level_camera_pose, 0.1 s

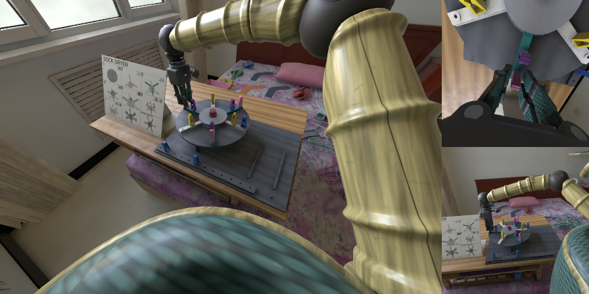R -167 379 614, 0 100 0, -48 0 -88, 24. Camera 524, 0 76 65, 100 0 0
R458595403500600500452500412024

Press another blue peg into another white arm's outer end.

R458589403
